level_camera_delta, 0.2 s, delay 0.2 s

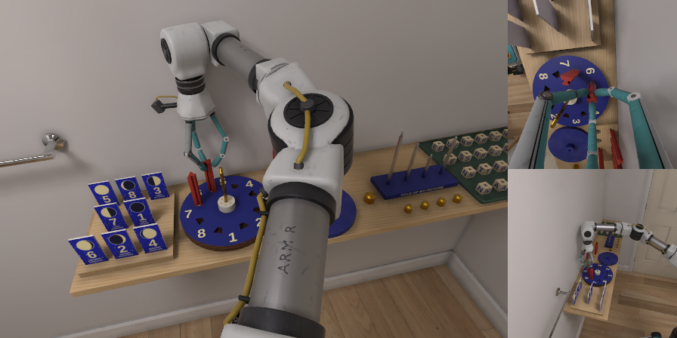R -151 475 606, 0 100 -1, 43 1 90, 16, tips 0 -15 199, 11 6 199, -13 8 199. Base. Camera 592, -4 64 77, 100 7 0

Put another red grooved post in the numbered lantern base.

R509475498500513500518t500492500i510506500m493504500 B500500500
